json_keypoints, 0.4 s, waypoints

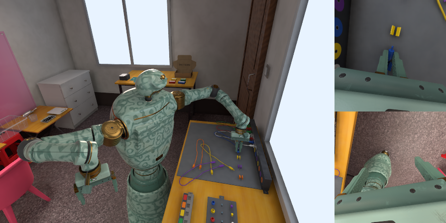R 298 -427 259, 0 1 -100, -36 -93 -1, 110. L 474 422 23, 14 -26 -95, -87 -50 1, 12. Base. Camera 825 -556 860, -63 61 -48, 71 70 -5
{"right": {"points": [298.2, -427.8, 378.7, 320.9, -366.2, 259.0, 274.3, -487.6, 258.3]}, "left": {"points": [457.1, 453.7, 137.7, 460.3, 414.2, 23.3, 487.7, 430.0, 23.0]}, "base": [0.0, 0.0, 0.000]}

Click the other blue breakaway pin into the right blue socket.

{"right": {"points": [298.2, -427.9, 378.8, 321.0, -366.3, 259.2, 274.3, -487.6, 258.5]}, "left": {"points": [485.6, 434.1, 144.7, 500.6, 408.9, 27.9, 512.5, 425.0, 27.7]}}
